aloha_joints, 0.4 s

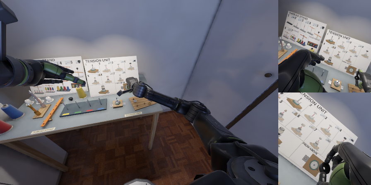R joints 59 32 -60 98 8 -63 60, 653 -127 118, 53 2 -85, 84 4 53, 13, tips 18 28 106, 18 66 108, 6 45 63, -10 43 56, -22 42 51. L joints 93 47 -53 126 65 -92 120, 464 103 349, 35 -66 -66, -87 -50 4, 96, tips 15 12 123, 21 -106 124, 4 -106 125, -13 -107 122, -28 -104 102. Torso joints 363. Camera 104 -27 523, 73 -24 -63, -31 -95 0
[1.619, 0.817, -0.933, 2.206, 1.133, -1.604, 2.093, 1.00, 0.015, 0.012, 0.123, 0.021, -0.106, 0.124, 0.004, -0.106, 0.125, -0.013, -0.107, 0.122, -0.028, -0.104, 0.102, 1.023, 0.564, -1.046, 1.707, 0.131, -1.095, 1.054, 0.13, 0.018, 0.028, 0.106, 0.018, 0.066, 0.108, 0.006, 0.045, 0.063, -0.010, 0.043, 0.056, -0.022, 0.042, 0.051, 0.363]

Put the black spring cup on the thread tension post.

[1.620, 0.816, -0.932, 2.205, 1.134, -1.605, 2.093, 1.00, 0.015, 0.012, 0.123, 0.021, -0.106, 0.124, 0.004, -0.106, 0.125, -0.013, -0.107, 0.122, -0.028, -0.104, 0.102, 1.205, 0.462, -1.095, 1.526, 0.563, -1.080, 0.771, 0.00, 0.017, 0.029, 0.105, 0.019, 0.060, 0.106, 0.006, 0.045, 0.063, -0.010, 0.043, 0.056, -0.022, 0.042, 0.051, 0.363]
